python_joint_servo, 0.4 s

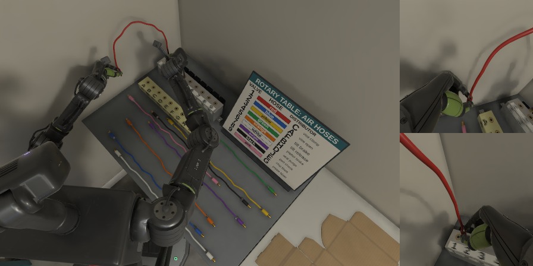R joints 65 17 -53 60 25 -55 93, 755 -116 142, 43 52 -74, 77 -64 0, 1, tips 14 36 124, 16 59 125, 7 45 62, -10 43 56, -22 42 51. L joints 49 14 -39 98 2 -89 101, 631 83 180, 51 -43 -74, -65 -76 -1, 2, tips 15 -35 125, 17 -58 126, 7 -45 62, -11 -43 55, -22 -42 51. Torso joints 455. Base. Camera -13 -301 1034, 42 2 -91, 8 -100 1
right.servo_j([1.136, 0.294, -0.919, 1.048, 0.430, -0.956, 1.623])
right.gripper.move(0.001)
right.move_thumb(0.014, 0.036, 0.124)
right.move_index(0.016, 0.059, 0.125)
right.move_middle(0.007, 0.045, 0.062)
right.move_ring(-0.010, 0.043, 0.056)
right.move_little(-0.022, 0.042, 0.051)
left.servo_j([0.851, 0.237, -0.684, 1.715, 0.041, -1.561, 1.760])
left.gripper.move(0.002)
left.move_thumb(0.015, -0.035, 0.125)
left.move_index(0.017, -0.058, 0.126)
left.move_middle(0.007, -0.045, 0.062)
left.move_ring(-0.011, -0.043, 0.055)
left.move_little(-0.022, -0.042, 0.051)
torso.move(0.455)
base.move(0.000, 0.000, 0.000)

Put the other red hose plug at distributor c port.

right.servo_j([1.147, 0.261, -0.920, 0.987, 0.430, -0.932, 1.614])
right.gripper.move(0.000)
right.move_thumb(0.016, 0.053, 0.118)
right.move_index(0.019, 0.040, 0.118)
right.move_middle(0.007, 0.045, 0.063)
right.move_ring(-0.011, 0.044, 0.055)
right.move_little(-0.021, 0.042, 0.051)
left.gripper.move(0.000)
left.move_thumb(0.017, -0.053, 0.118)
left.move_index(0.019, -0.040, 0.118)
left.move_ring(-0.010, -0.044, 0.055)
left.move_little(-0.021, -0.041, 0.051)
